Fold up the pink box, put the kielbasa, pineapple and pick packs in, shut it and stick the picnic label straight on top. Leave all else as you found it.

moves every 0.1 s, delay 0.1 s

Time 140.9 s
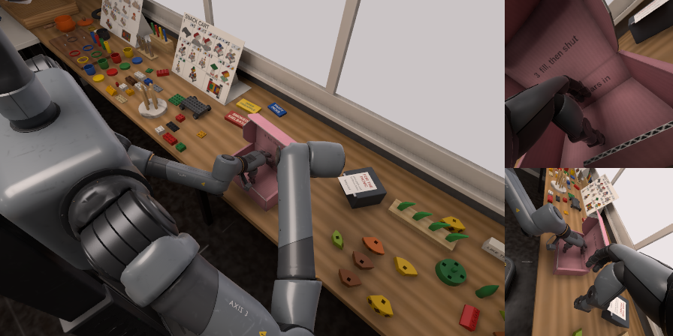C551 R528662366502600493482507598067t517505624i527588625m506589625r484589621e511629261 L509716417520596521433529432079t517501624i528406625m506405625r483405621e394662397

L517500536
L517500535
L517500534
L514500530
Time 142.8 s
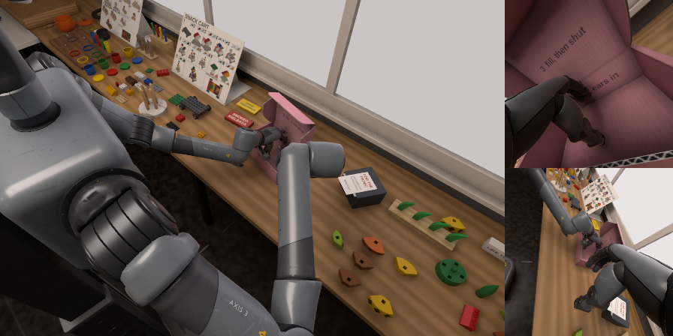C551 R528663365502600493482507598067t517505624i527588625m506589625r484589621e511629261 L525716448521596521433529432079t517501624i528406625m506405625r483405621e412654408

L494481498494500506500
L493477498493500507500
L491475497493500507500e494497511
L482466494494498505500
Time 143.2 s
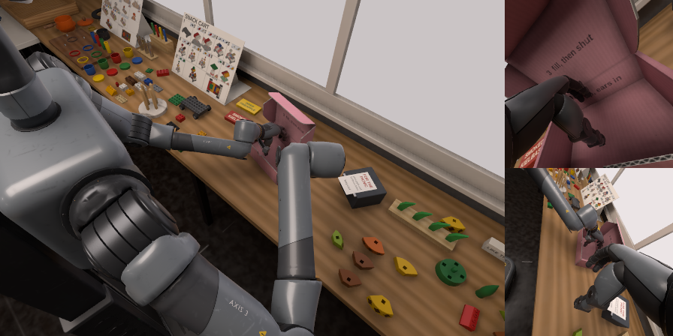C551 R528663365501600493482507598067t517505624i527588625m506589625r484589621e511629261 L522710447514598514431519430081t517502624i528405625m506405625r483405621e410654410

L470457493494495503500
L456463503495494502500
L447472515496494502500
L444480524495494502500e457499508
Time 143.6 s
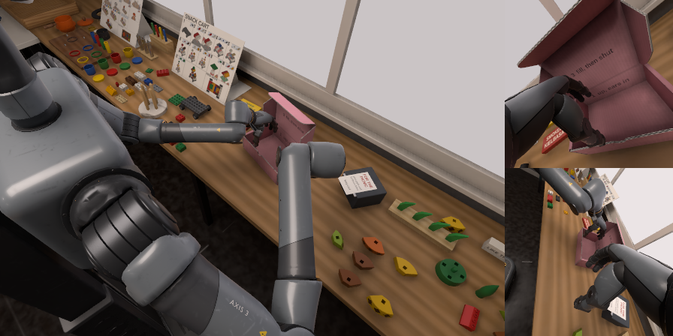C551 R528663365501600493482507598067t517505624i527588625m506589625r484589621e511629261 L510695446508600505434510426081t517502624i528405625m506405625r483405621e399656412

L446483529495493501500e459496508
R500500501 L446484532497493501500
L447485533499494501500
L448486535500494501500
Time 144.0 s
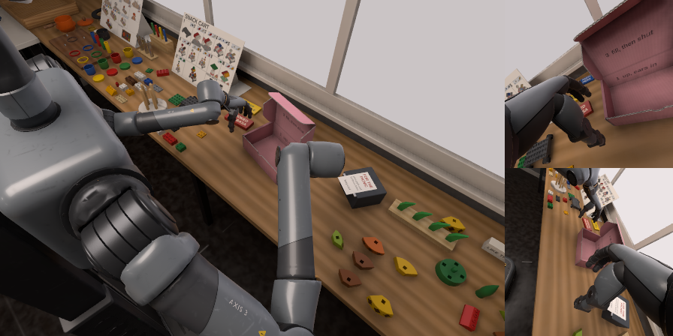C551 R528663366501600493482507598067t517505624i527588625m506589625r484589621e511629261 L486687457507600500441504419081t517502624i528405625m506405625r483405621e380654415

L449487536500494500500
L451490539500494500500
L453492541500495501500e472486505
L455493543500496501500e475484507
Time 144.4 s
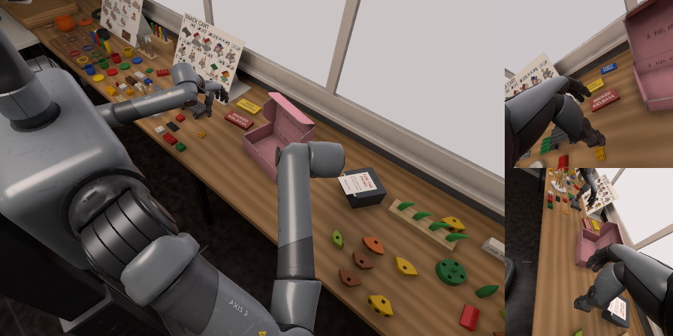C551 R527662366501600493482507598067t517505624i527588625m506589625r484589621e511629261 L464681473507600500448503415081t517502624i528405625m506405625r483405621e365650416

L460495542
L475498526501499500500
L491499509
hold
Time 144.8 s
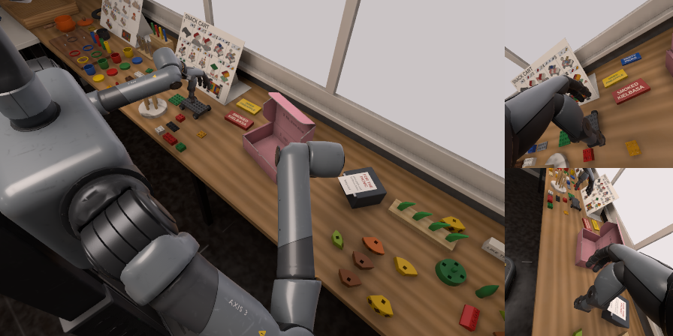C551 R527662366502600493482507598067t517505624i527588625m506589625r484589621e511629261 L448679490506600500451503413081t517502624i528405625m506405625r483405621e357645418

hold
hold
hold
B504500496
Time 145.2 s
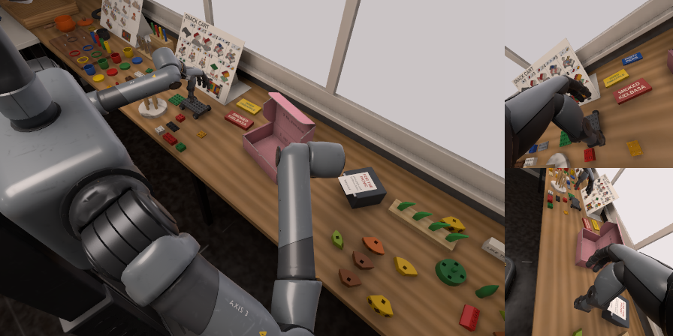C551 R528663366501600493482507598067t517505624i527588625m506589625r484589621e511629261 L448679490506600501451504413081t517502624i528405625m506405625r483405621e357645418

B517500483
B532499467
R506503502 L507502502 B541498457
B541498458
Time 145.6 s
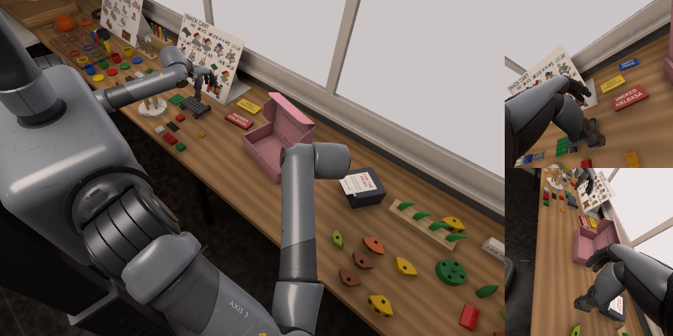C551 R531661364502600493485507599067t517505624i527588625m506589625r484589621e514629261 L455679491507600501449504414081t517502624i528405625m506405625r483405621e367645425

B531499470
L496498498 B515500488
L490496497
hold
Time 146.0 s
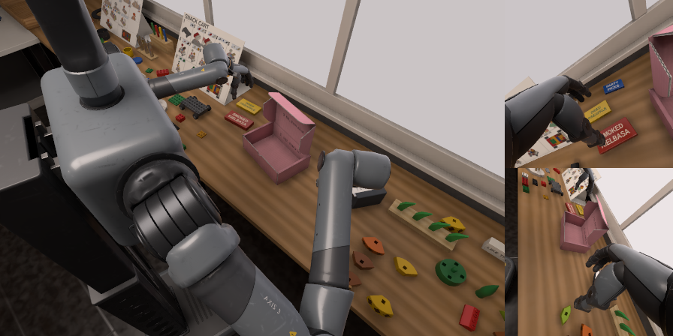C551 R552664361499600493496507600067t517505624i527588625m506589625r484589621e518629259 L491680495505600499439502421081t517502624i528405625m506405625r483405621e388645436

hold
R501500501 L501499500
hold
hold
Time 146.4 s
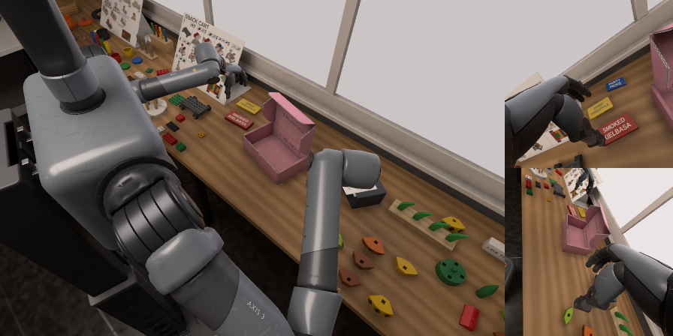C551 R547662360501600493496507600067t517505624i527588625m506589625r484589621e518629259 L485679494507600500440504420081t517502624i528405625m506405625r483405621e387645436

hold
hold
hold
hold
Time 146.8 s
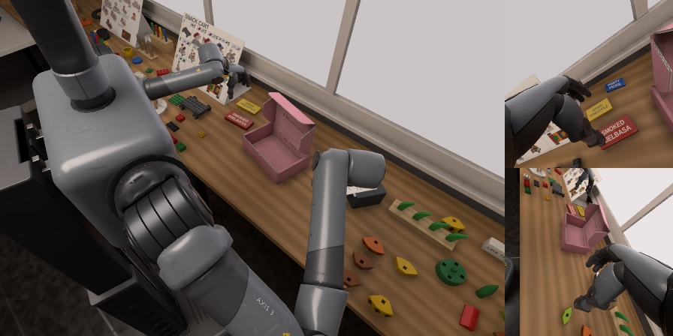C551 R549663361500600493496507600067t517505624i527588625m506589625r484589621e518629259 L487680494506600500440503420081t517502624i528405625m506405625r483405621e387645436

R503506501e500504500 L503505501e500504500
R502513501e500512500 L502513501e500512500
R500520500e500519500 L500520500e500519500
R499524499e499522500 L499524499e500522499
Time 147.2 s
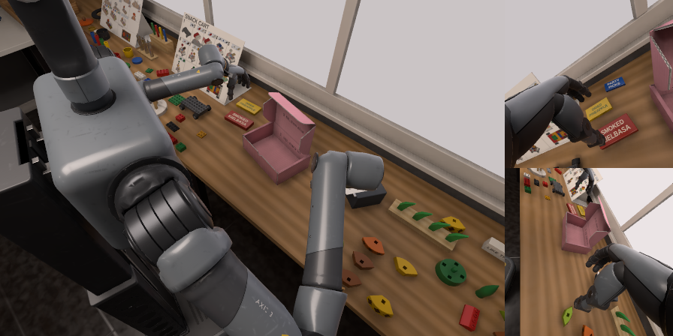C551 R549665360500600493496507600067t517505624i527588625m506589625r484589621e518632259 L487682494506600500440503420081t517502624i528405625m506405625r483405621e387647436

R499524499e499522500 L499524499e500522499
R500522500e499521500 L500523500e500521499
R501520500e500520500 L501520500e500520500
R500516500e501519500 L500515500e500519501
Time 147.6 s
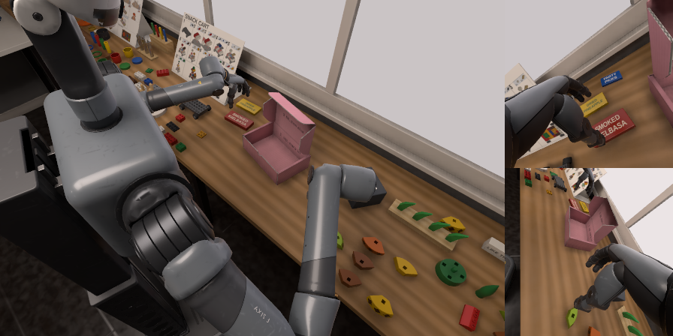C551 R548676360501600493496507600067t517505624i527588625m506589625r484589621e517641259 L487693494506600500440503420081t517502624i528405625m506405625r483405621e387657435

R500508500e502514500 L500508500e500514502
hold
hold
L499500500
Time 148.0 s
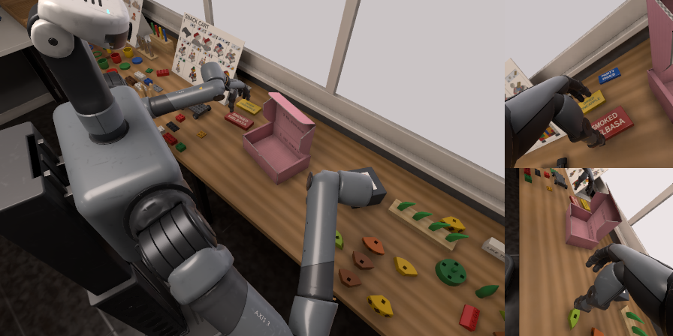C551 R549680360501600493496507600067t517505624i527588625m506589625r484589621e518647259 L487697494506600500440504420081t517502624i528405625m506405625r483405621e387662436

hold
L500501500t500499500i500501500m500501500r500501500
L500511500500501500500r500504500
L499525500500502500500t500495501i500503501
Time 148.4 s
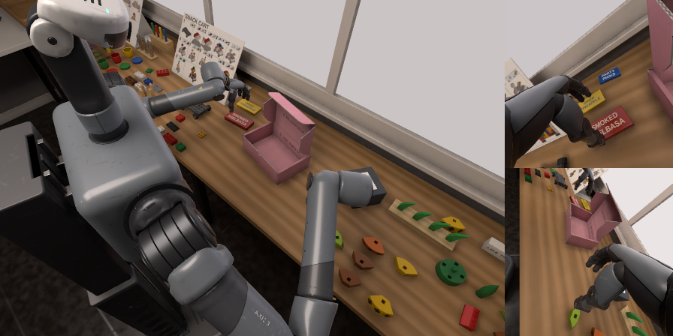C551 R549680360501600493496507600067t517505624i527588625m506589625r484589621e518647259 L487697494506600500440504420080t517501624i528405625m506405625r483405621e387662436

L499533500500503500500t500497500i500503500m500503500r500502500
L499535500500503500500i500502500m500501500r500501500
L499533500500502500500t500495500i500503500m500502500
L500530500t500500499i500501500m500502500
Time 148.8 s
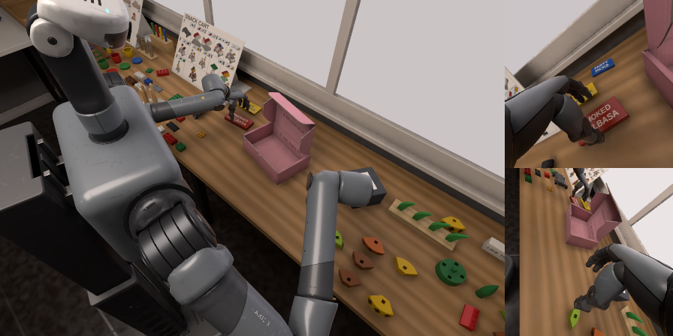C551 R549680360501600493496507600067t517505624i527588625m506589625r484589621e518647259 L486710494506600499437503423074t517498624i528408625m506407625r483408621e387664433

L500523500t500498500i500502500
L500516499t500502500i500499500
L500508500i500499500
L500502500
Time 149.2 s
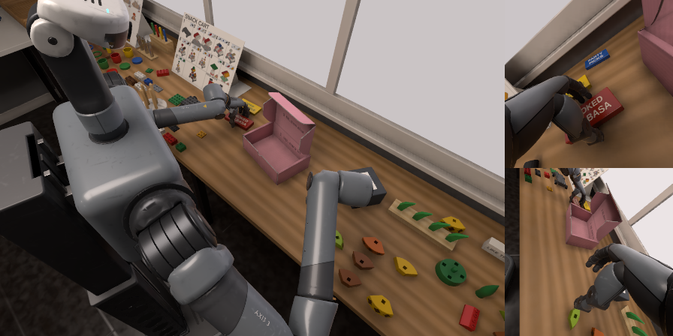C551 R549680360501600493496507600067t517505624i527588625m506589625r484589621e518647259 L486720494506600499436503423071t517496624i528410625m506408625r483408621e389667431

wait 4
Lt500497500i500502500m500504500r500504500
Lt500496500i500504500m500505500r500505500
Lm500505500
Lt500496500i500504500m500505500r500505500
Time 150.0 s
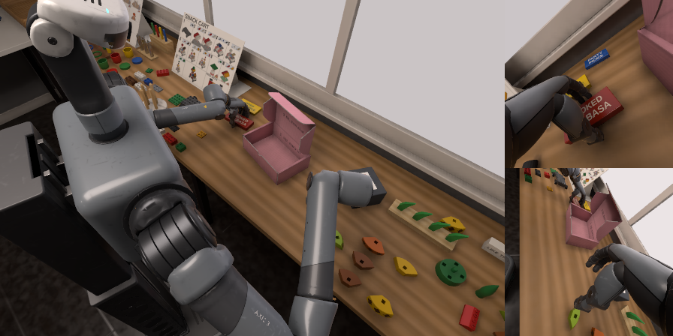C551 R549680360501600493496507600067t517505624i527588625m506589625r484589621e518647259 L487721494506600499436503423067t517495624i527411625m506412625r484412621e389667431

Lt500496500i500504500m500505500r500505500
Li500504500m500505500r500505500
Lt500497500i500504500m500501500r500505500
Lt500496500i500504500m500499500r500505500
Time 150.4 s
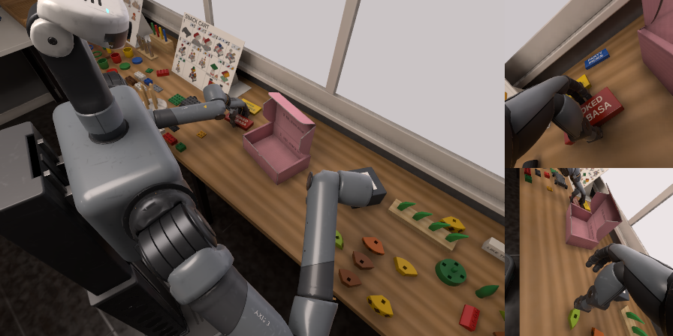C551 R549680360501600493496507600067t517505624i527588625m506589625r484589621e518647259 L487721494506600499436503423059t517492624i527415625m506417625r484417621e389667431

Li500504500r500505500
Lt500496500i500504500r500505500
Lt500499500i500501500m500501500r500501500
Lt500495500i500502500m500502500r500501500
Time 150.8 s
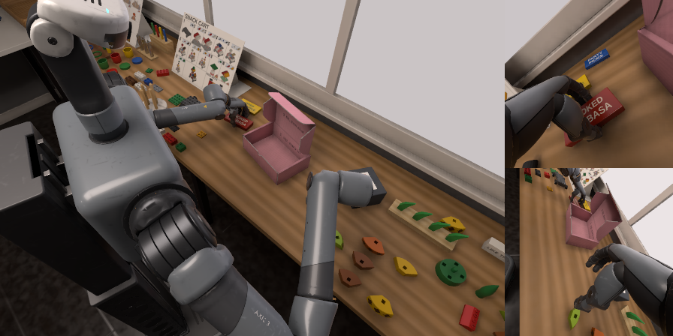C551 R549680360501600493496507600067t517505624i527588625m506589625r484589621e518647259 L487721494506600499436503423055t517490624i527419625m506416625r485422621e389667431

Lt500490499i500504499m500504499
Lt500489499i500505499
L500499500t500489499i500506499m500504499
L500493500t501489499i499507500m500503500r500502499
L500484500
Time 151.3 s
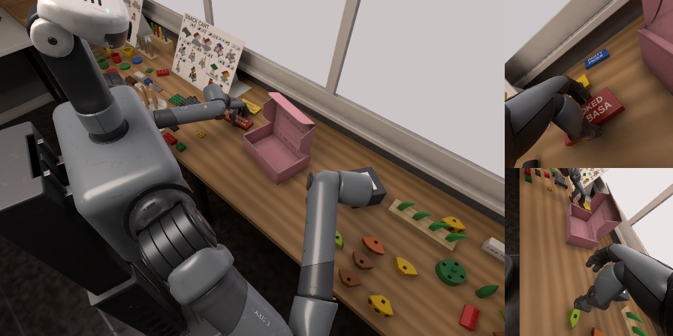C551 R549680360501600493496507600067t517505624i527588625m506589625r484589621e518647259 L486721494506600499436503423052t517488624i527419625m506419624r485421621e389667431

L500471500
L500461500r500502500
L501457500
L501463500
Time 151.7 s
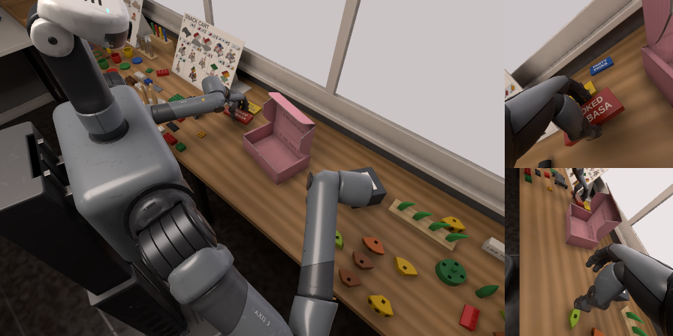C551 R549680360501600493496507600067t517505624i527588625m506589625r484589621e518647259 L486709494506600499436504423051t517488624i527419625m506420624r485421621e387664433

L500478500
L500494500
hold
hold
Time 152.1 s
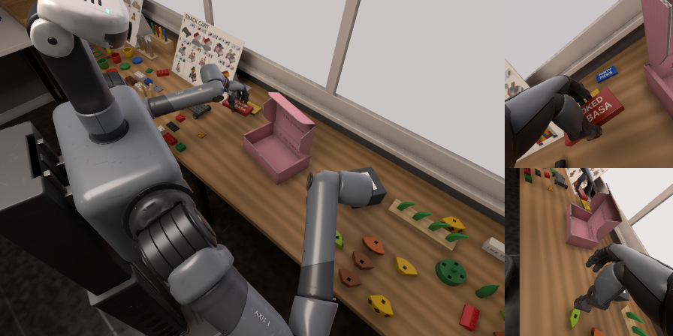C551 R549680360501600493496507600067t517505624i527588625m506589625r484589621e518647259 L486699494506600499436503423051t517488624i527419625m506420624r485421621e386662435

L500499500
hold
L500498501
hold
hold
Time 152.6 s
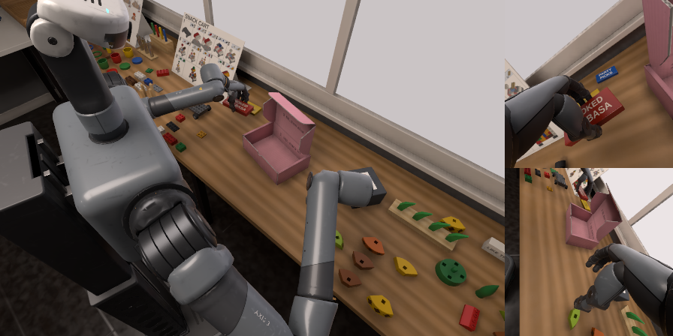C551 R549680360501600493496507600067t517505624i527588625m506589625r484589621e518647259 L487699494506600499436503423051t517488624i527419625m506420624r485421621e387662436

L485492483500501500500e480495493
L473484465500503500500
L478484454500505500500
L494488451500507500500
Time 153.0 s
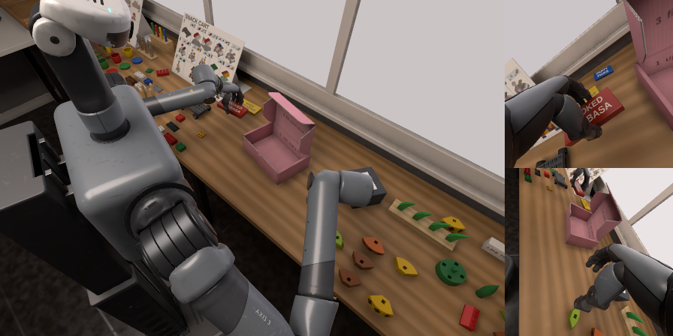C551 R549680360500600493496507600067t517505624i527588625m506589625r484589621e518647259 L480695485506600499434504425051t517488624i527419625m506420624r485421621e379661432

L515495452500508500500
L530501454499508501500
R501501501 L537504456499507501500
L537503457500506500500
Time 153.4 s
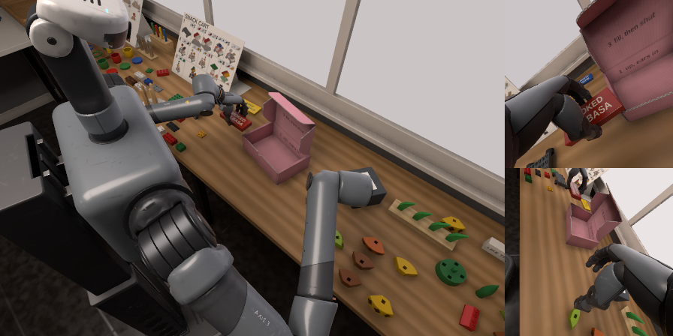C551 R549680360501600493496507600067t517505624i527588625m506589625r484589621e518647259 L487694464506600499426503433051t517488624i527419625m506420624r485421621e377662428

L537503458500506500500
L539504459499506500500
L543505464499506499500e538511504
L546507470499507499500
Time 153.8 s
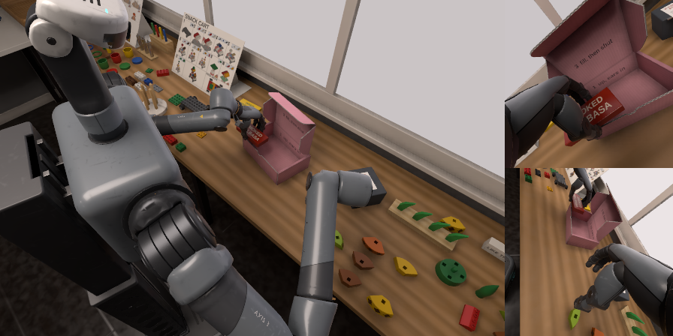C551 R548680360501600493496507600067t517505624i527588625m506589625r484589621e518647259 L501695448505600498421503439051t517488624i527419625m506420624r485421621e390669429

L545517483
L541528495500502500500
L526541502
L510548503
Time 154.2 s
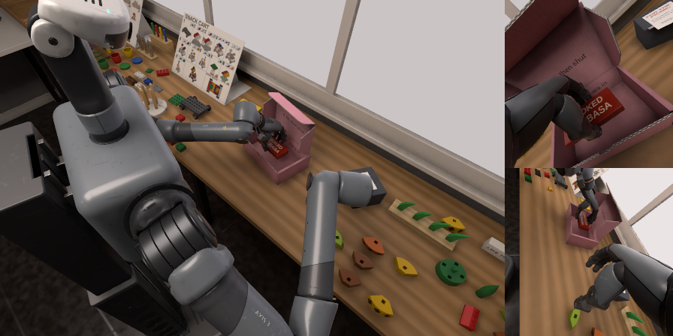C551 R549680360501600493496507600067t517505624i527588625m506589625r484589621e518647259 L522705440505600498417503444051t517487624i527419625m506420624r485421621e408672429

L500538503
L498521501
L498510501
L499505501
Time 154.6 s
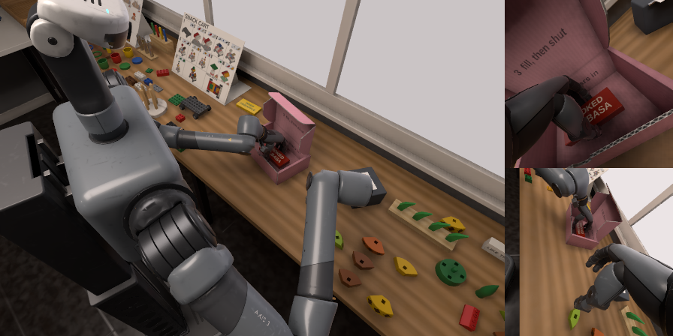C551 R549680360501600493496507600067t517505624i527588625m506589625r484589621e518647259 L524718441505600498417503444051t517488624i527419625m506420624r485421621e409674426

hold
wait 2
Lt500495500i500503500m500501500r500501500
Lt501500500i500501500m500501500r500501500
L500500500t500501500i500499500m500499500r500499500
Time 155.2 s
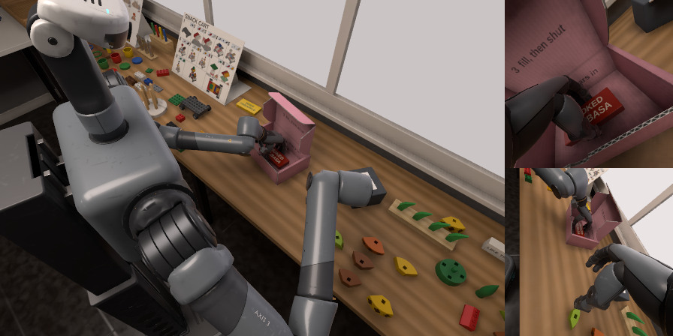C551 R549680360501600493496507600067t517505624i527588625m506589625r484589621e518647259 L523720441506600498417503444052t517488624i527419625m506420624r485421621e409674426

Lt500501500i500498500m500498500r500498500
Lt500501500i500497500m500497500r500497500
Lt500502500i500497500m500496500r500496500
Lt500508500i501492500m500492500r499490500
Lt500511500i501490500m500489500r499487500
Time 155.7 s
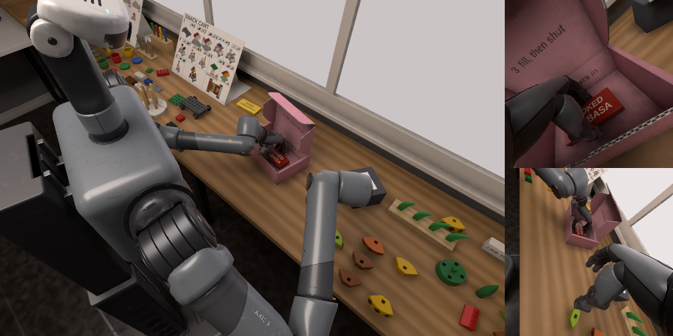C551 R549680360501600493496507600067t517505624i527588625m506589625r484589621e518647259 L523720441506600498417503444058t517491624i527416625m506416624r484417621e409674426

hold
hold
hold
hold
hold
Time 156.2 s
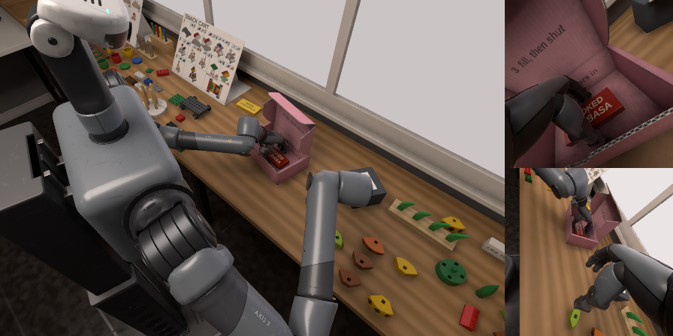C551 R549680360501600493496507600067t517505624i527588625m506589625r484589621e518647259 L523720441506600498417503444078t517501624i528407625m506406624r483406621e409674426

hold
L499493499
L499482499
L499475500
L499472500e501495508
L491467499e494494509
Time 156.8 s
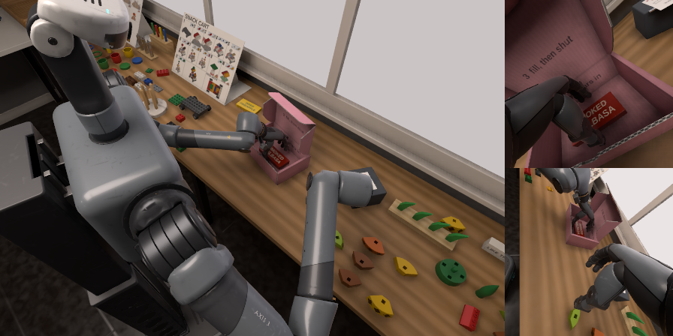C551 R549680360501600493496507600067t517505624i527588625m506589625r484589621e518647259 L523713441506600498417504444079t517501624i528406625m506406624r483405621e409674427

L476459500
L460461507500499500500
L450472519500497500500
L447484533500495501500
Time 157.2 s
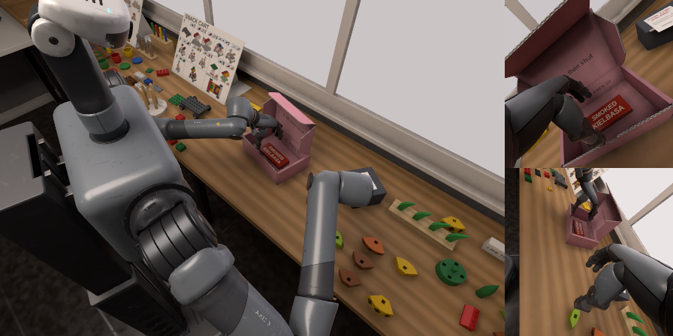C551 R549680360500600493496507600067t517505624i527588625m506589625r484589621e518647259 L513697442506600498417504444079t517501624i528406625m506406624r483405621e401671430

L451494542500495501500
L455499547500495500500
L457500549500495500500
L460500550500493501500
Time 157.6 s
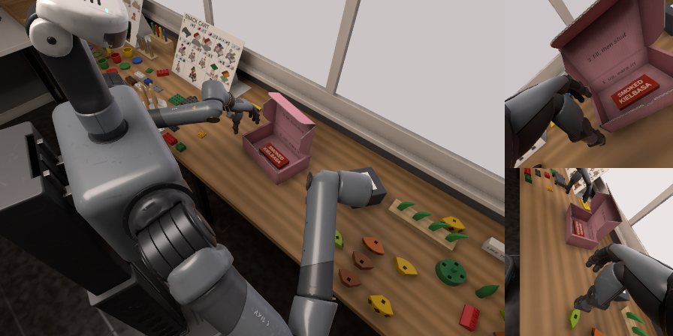C551 R548680360501600493496507600067t517505624i527588625m506589625r484589621e518647259 L492693459506600498422504438079t517501624i528406625m506406624r483405621e381664430

L466500549500491501500
L483502552501490500500
L507505556501491500500
L523506559500493500500
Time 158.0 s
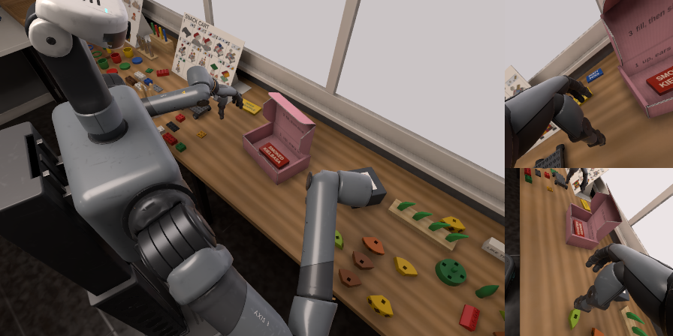C551 R548680360501600493496507600067t517505624i527588625m506589625r484589621e518647259 L479693478506600498429503430079t517501624i528406625m506406624r483405621e375659430

L528506560500494501500
L528506559
L527506559
L520504545
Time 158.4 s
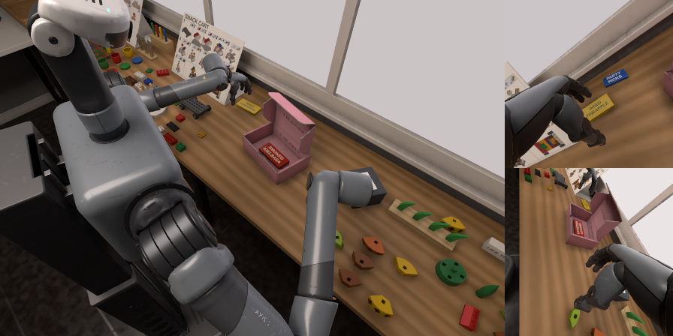C551 R549680360501600493496507600067t517505624i527588625m506589625r484589621e518647259 L490696507506600498436502423079t517501624i528406625m506406624r483405621e393659443

L510501521502499499500
L503500504
L499500499501500500500
L500500499
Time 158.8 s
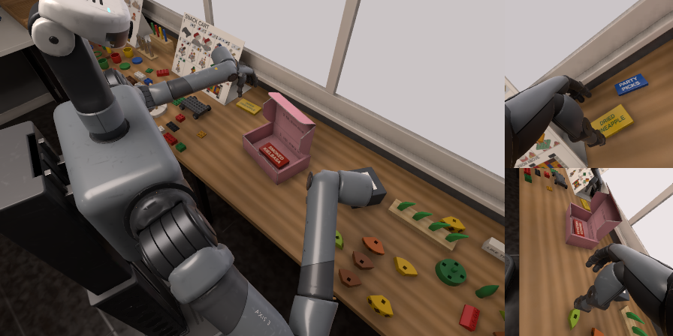C551 R549680360501600493496507600067t517505624i527588625m506589625r484589621e518647259 L495697519506600499437503423079t517501624i528406625m506406624r483405621e403657447

hold
L503508499t500496500i500503500m500503500r500504500
L505522498i500501500m500501500
L505531497500499500500t500499500m500502500r500502500
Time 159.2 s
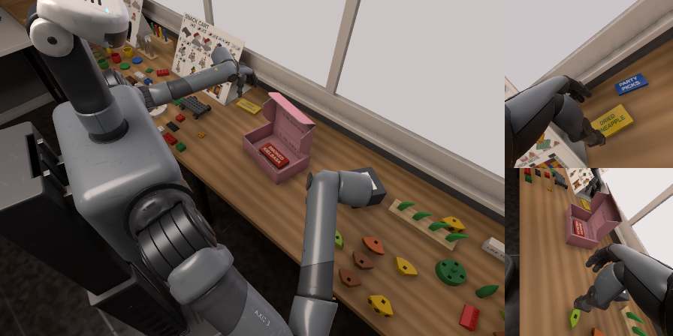C551 R549680360501600493496507600067t517505624i527588625m506589625r484589621e518647259 L496698519506600499437503423078t517501624i528407625m506406624r483406621e403657447

L504534497t499500500r500501500
L502533499t500496500i500502500m500502500
L501531499t500501500i500499500m500501500
L500524500t500497500i500501500m500501500
